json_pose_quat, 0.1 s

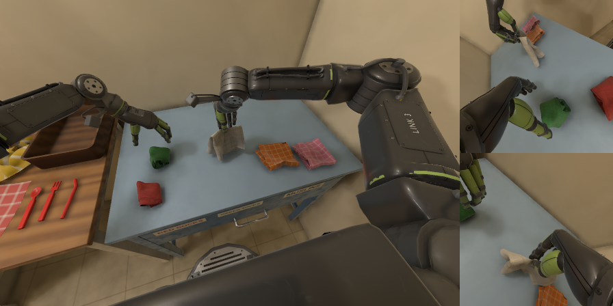R 508 -105 973, -10 -1 -100, 100 2 -10, 0, tips 11 38 124, 22 48 125, 7 51 126, -13 47 122, -28 49 110. L 546 153 938, -1 10 -100, 0 100 10, 96, tips 15 9 124, 21 -102 125, 4 -102 125, -13 -103 121, -28 -102 104. Base. Head -15 52. Camera 97 -19 1369, 59 -16 -79, -26 -97 0
{"right": {"position": [0.508, -0.105, 0.973], "rotation": [0.032, -0.701, -0.712, 0.037], "gripper": 0.000, "thumb": [0.011, 0.038, 0.124], "index": [0.022, 0.048, 0.125], "middle": [0.007, 0.051, 0.126], "ring": [-0.013, 0.047, 0.122], "little": [-0.028, 0.049, 0.110]}, "left": {"position": [0.546, 0.153, 0.938], "rotation": [0.006, 0.000, -0.999, -0.048], "gripper": 0.096, "thumb": [0.015, 0.009, 0.124], "index": [0.021, -0.102, 0.125], "middle": [0.004, -0.102, 0.125], "ring": [-0.013, -0.103, 0.121], "little": [-0.028, -0.102, 0.104]}, "base": [0.000, 0.000, 0.000], "head": [-0.263, 0.909]}

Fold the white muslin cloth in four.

{"right": {"position": [0.499, -0.105, 0.974], "rotation": [0.037, -0.700, -0.711, 0.043], "thumb": [0.021, 0.079, 0.099], "index": [0.018, 0.025, 0.112], "middle": [0.005, 0.038, 0.119], "ring": [-0.013, 0.048, 0.122], "little": [-0.027, 0.049, 0.109]}, "left": {"gripper": 0.095, "thumb": [0.015, 0.008, 0.124], "little": [-0.029, -0.101, 0.104]}, "head": [-0.265, 0.909]}
